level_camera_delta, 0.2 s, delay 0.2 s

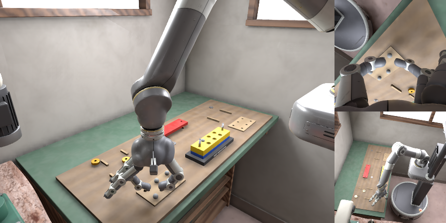R -36 463 506, 1 100 0, -100 1 -2, 20, tips 0 -23 158, 30 124 157, 0 20 160, -30 122 159. Base. Camera 516, 0 40 92, 100 0 0

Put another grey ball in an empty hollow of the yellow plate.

R501502500500500501499t500500500i500499501m500499500r500503497 B500500500
